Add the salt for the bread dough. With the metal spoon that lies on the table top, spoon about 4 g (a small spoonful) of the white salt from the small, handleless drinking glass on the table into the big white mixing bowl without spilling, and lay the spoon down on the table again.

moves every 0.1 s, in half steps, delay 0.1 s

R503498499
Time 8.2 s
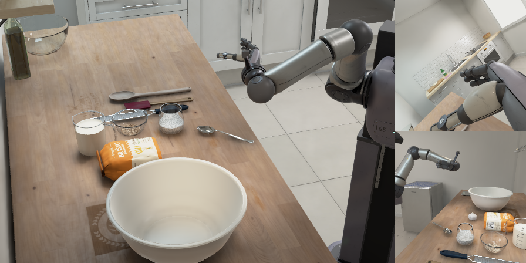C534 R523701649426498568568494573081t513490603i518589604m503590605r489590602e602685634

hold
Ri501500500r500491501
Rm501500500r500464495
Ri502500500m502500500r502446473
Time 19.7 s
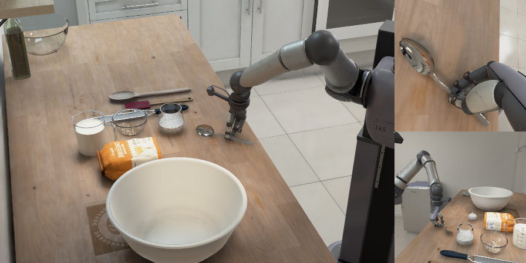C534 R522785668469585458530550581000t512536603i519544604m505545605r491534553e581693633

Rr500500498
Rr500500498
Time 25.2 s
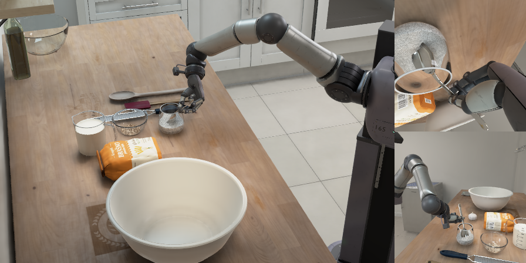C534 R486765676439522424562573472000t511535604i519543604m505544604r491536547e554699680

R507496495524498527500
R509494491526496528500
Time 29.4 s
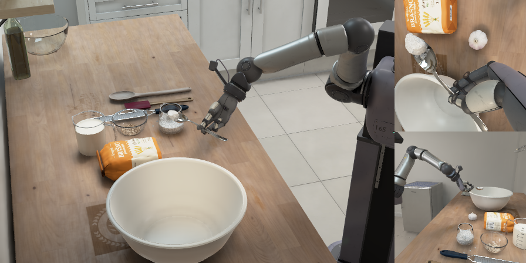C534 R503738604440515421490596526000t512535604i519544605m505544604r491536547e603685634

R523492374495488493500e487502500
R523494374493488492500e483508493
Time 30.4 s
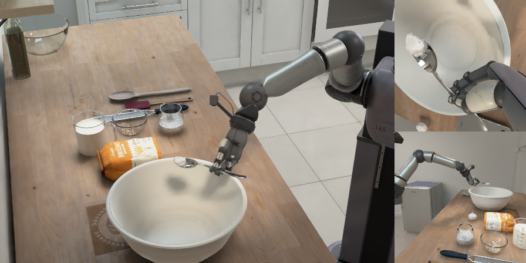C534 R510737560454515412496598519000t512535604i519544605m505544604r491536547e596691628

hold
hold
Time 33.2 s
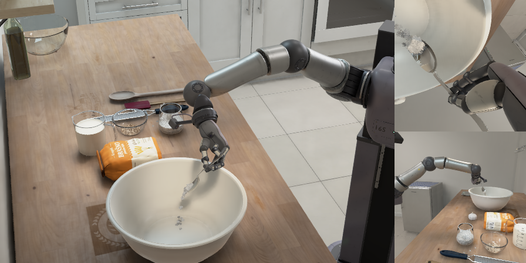C534 R504737563478517404580559492000t512535604i519544604m505543604r491536547e559706642

R487504511486496463500
R491502509488498471500
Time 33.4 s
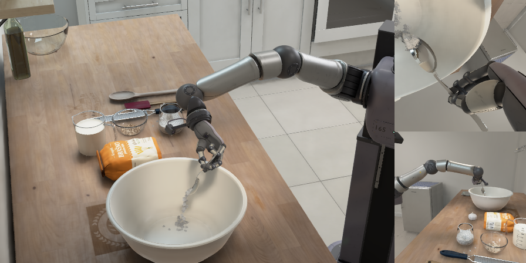C534 R503737564481515403587548491000t512535604i519544604m505544604r491536547e556711643

R494502506491498479500
hold
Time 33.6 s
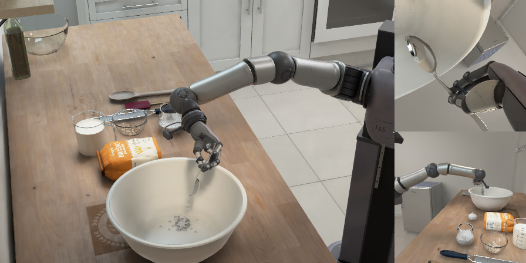C534 R502738564483514402591540490000t512535604i519544604m505544604r491536547e553714643

hold
hold
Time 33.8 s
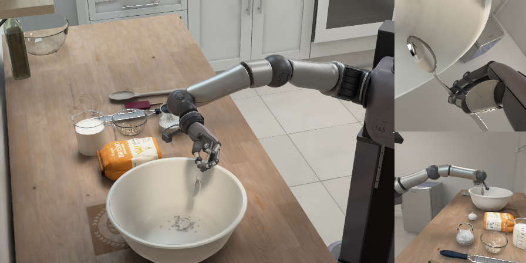C534 R502738565484513402592537490000t512535604i519544604m505544604r491536547e553716644

R504496502
hold
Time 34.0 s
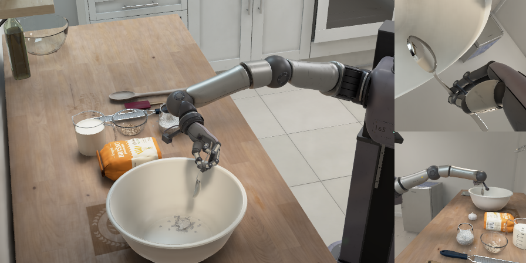C534 R502738565484512402592537490000t512535604i519544604m505544604r491536547e553716644

hold
R503496506502500505500
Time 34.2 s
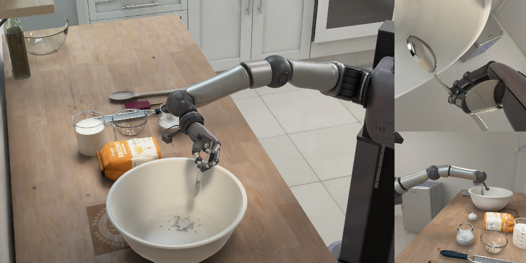C534 R502738565484512402592537490000t512535604i519544604m505544604r491536547e553715644

R503494511505498512500i496482490m498480486
R507490517509496521500
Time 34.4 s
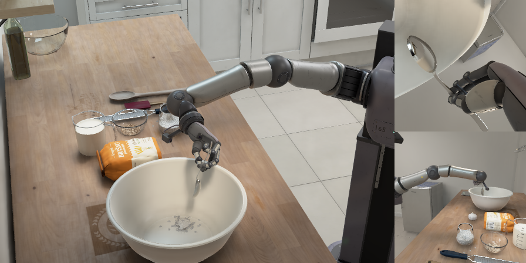C534 R502738565484513402592538490000t512535604i519544604m505544604r491536547e553714644

R508488523514494528500
R510486528517492536500e529454497
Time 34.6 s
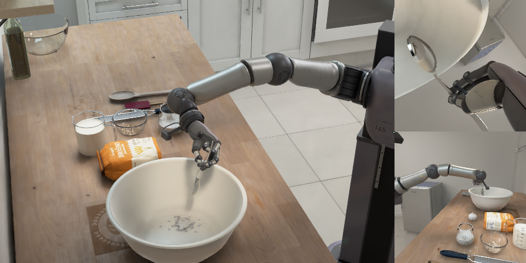C534 R502737567484514402589544492000t512535604i519544604m505543604r491536547e555711644

R510484533518492539500
R510484535518492542500
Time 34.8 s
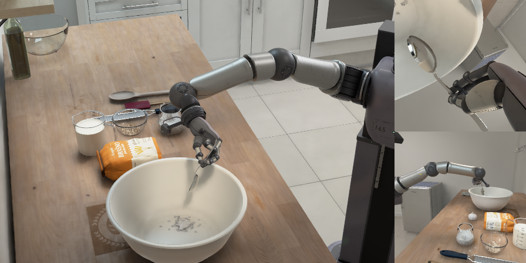C534 R502736569485518403584554497000t512535604i519544604m505543604r491536547e557707644

R510484537518492542500
R511486538520490543500
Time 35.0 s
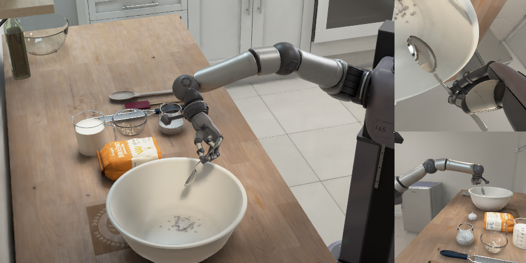C534 R503735572485521403577563502000t512535604i519544604m505543604r491536547e561702644

R512486541520490543500
R515490552521490541500
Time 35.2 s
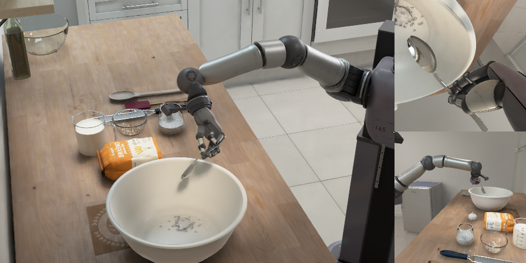C534 R504734575485524404569572508000t512535604i519544604m505543604r491536547e564698644

R517494566522488539500
R520500586526486537500
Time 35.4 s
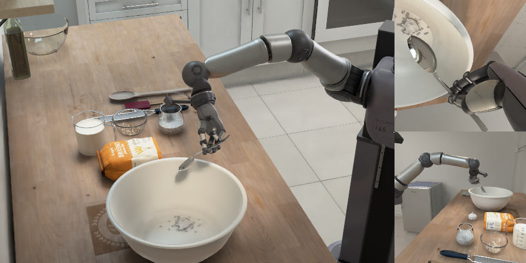C534 R505734579484528405559580514000t512535604i519544604m505543604r491536547e569693645

R522506603527484535500
R525510618530484532500e562450520
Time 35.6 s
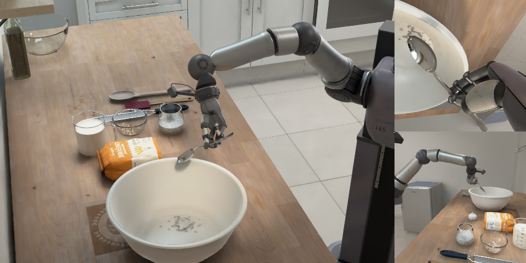C534 R506734585485532406552583520000t512535604i519544604m505543604r491536547e571691646

R527514626530484532500e562454520
R528514629531484531500e563460518
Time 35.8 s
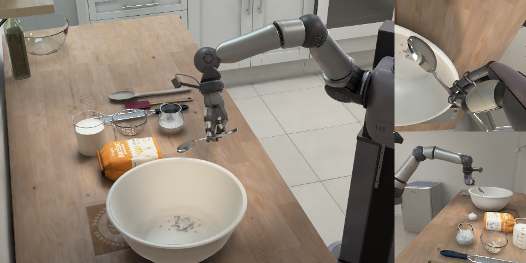C534 R508736597486540409540586532000t512535604i519544604m505543604r491536547e579684649

R530516630529484530500
R528518629531482531500e561472508
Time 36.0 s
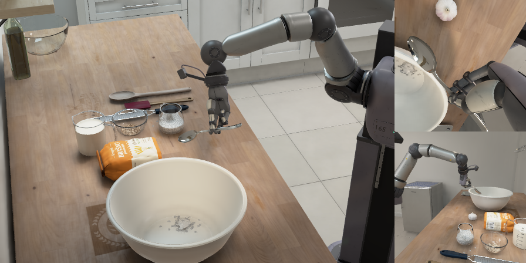C534 R510737608486546412530586541000t512535604i519544604m505543604r491536547e584681651

R529520627531482531500e562484486
R528522624530482528500e556494471
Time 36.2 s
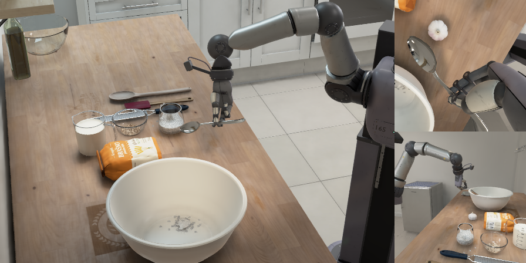C534 R512739620486552416520585549000t512535604i519544604m505543604r491536547e590679651

R528526617530484525500
R523540604529486522500
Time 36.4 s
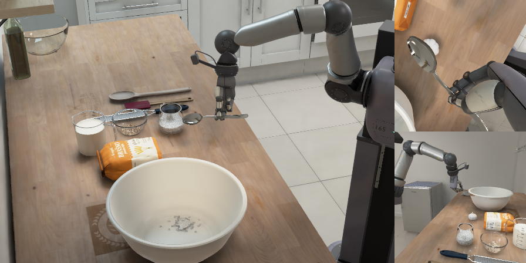C534 R515741631486558420510581557000t512535604i519544604m505543604r491536547e594679649

R519556590527488517500
R515572577527488510500
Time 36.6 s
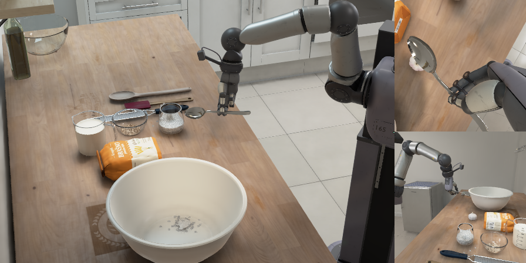C534 R516745640485564424502577564000t512535604i519544604m505543604r491536547e596678649

R515582565527490505500
R512590559527490501500
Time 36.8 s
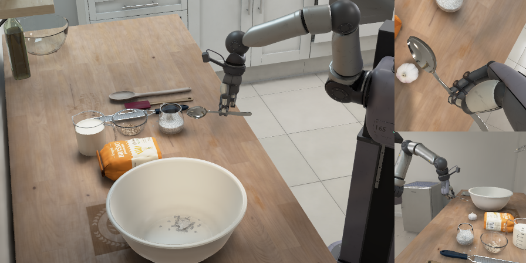C534 R518752646485569429498572570000t512535604i519544604m505543604r491536547e595678649

R510592553525492500500
R507590549522492501500
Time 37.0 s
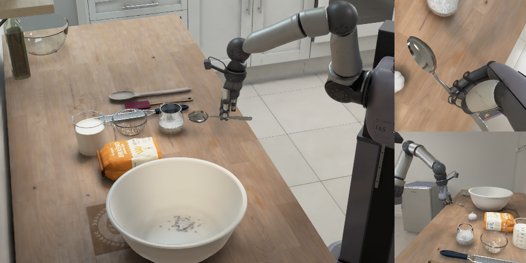C534 R518760652487574434495566575000t512535604i519544604m505543604r491536547e592680648

R506584544521494502500
R506572535517494502500
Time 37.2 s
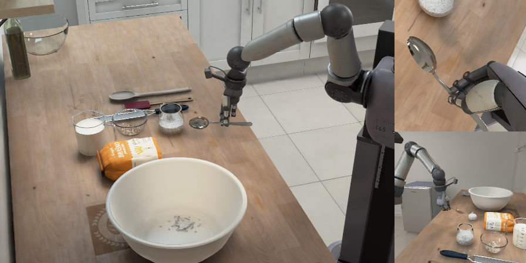C534 R519768656489578438494561579000t512535604i519544604m505543604r491536547e589681647

R506562526513496500500
R506548515
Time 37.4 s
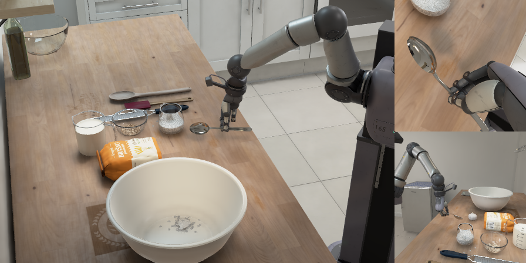C534 R519774659489581442492557582000t512535604i519544604m505543604r491536547e586682647

R507540508
R507532504
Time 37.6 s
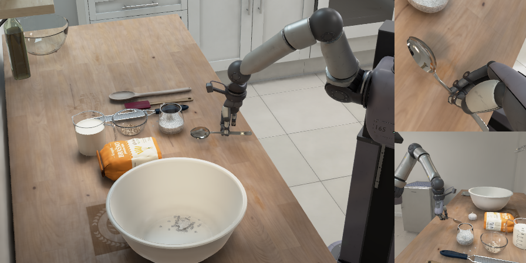C534 R520778661490582444492555583000t512535604i519544604m505543604r491536547e583683647

R506528501
R505522498
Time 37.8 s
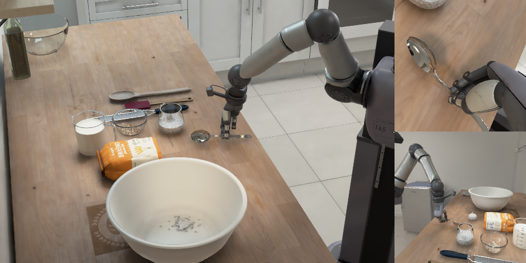C534 R520781661490582444492555583000t512535604i519544604m505543604r491536547e582684647

R505516498
hold
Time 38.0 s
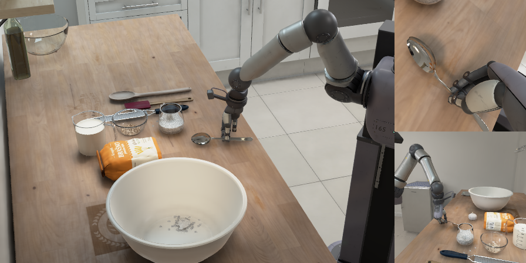C534 R520783661490582444492555583000t512535604i519544604m505543604r491536547e581684648

hold
hold
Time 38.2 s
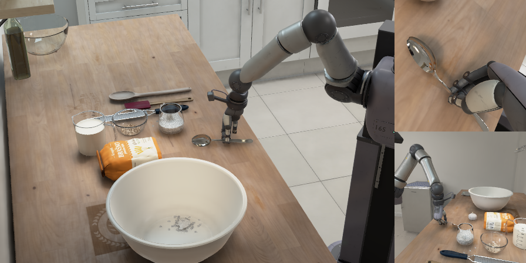C534 R521784661490582444492555583000t512535604i519544604m505543604r491536547e581684648

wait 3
R501500498
hold
hold
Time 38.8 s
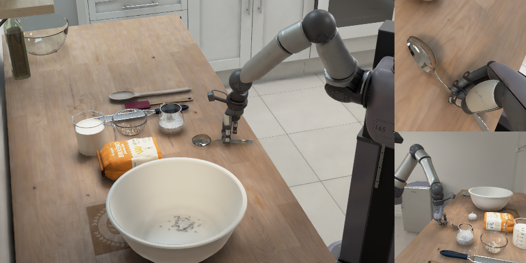C534 R521784661490582444492555583000t512535604i519544604m505543604r491536547e580684648

R501498498
hold
hold
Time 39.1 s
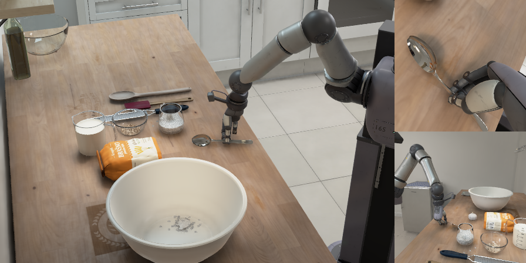C534 R520784661490582444492555583000t512535604i519544604m505543604r491536547e580684648

Rt502519492i498491496m499490494
R502498501t499500500i500499500m500499500
R503496504t500499500i500502500m500501500
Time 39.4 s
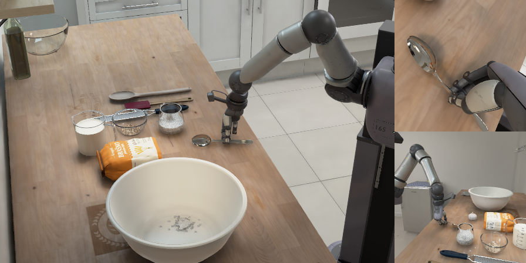C534 R520784661490582444492555583000t512534604i520544605m505543604r491536547e580684648

R503494506t500498500i500503500m500503500
R504492509t500498499i500504499m500504499
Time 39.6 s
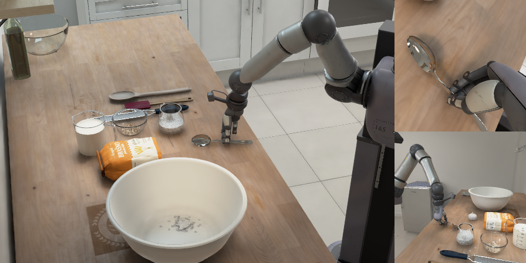C534 R520784661490582444492555583000t512532605i520545605m505545605r491536547e581684648

R506492510t500492500i500508500m500508500r500499502
R506490510t500483500i500518500m500516500r500499504
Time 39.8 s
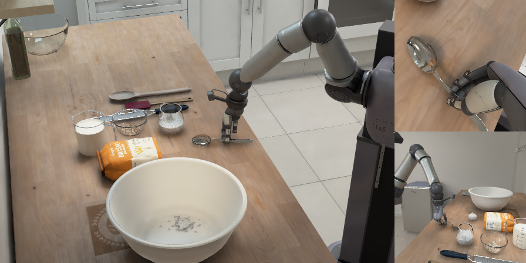C534 R521784662490582444492555583004t512531604i520548604m505547604r491536547e581684648

R504486509t500485501i500517501m500515501r500499504
R503478506t500490500i500510500r500499505
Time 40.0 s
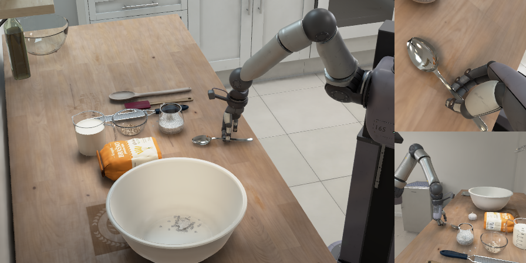C534 R521783663490582444492555583016t512525604i520554605m505553605r491535549e581683649

R503470504i500502500r500499504
R506456501r500499504
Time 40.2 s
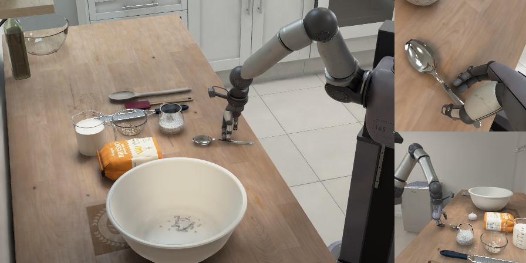C534 R521781663490582444492555583035t512516605i520564605m505563605r491534553e583683649

R513444500r500500502
R528430504
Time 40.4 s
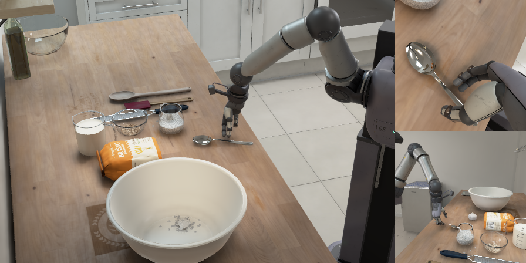C534 R521778664490582444492555583035t512516604i520563605m505563605r491533555e586682648

R545420506
R557414508
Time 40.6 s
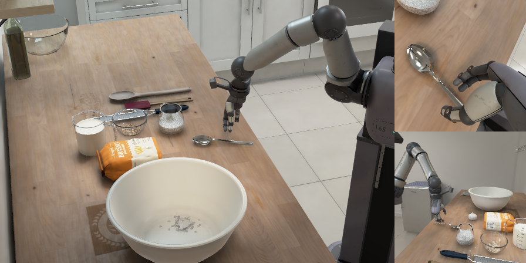C534 R524772664490582444492555583035t512515604i520563605m505563605r491534555e592680647

R563414509
R558424511
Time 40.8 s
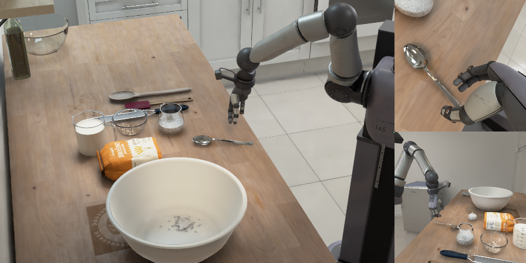C534 R529764665489582444492555583035t512515604i520563605m505563605r491534555e601678647

R548438508
R529460505
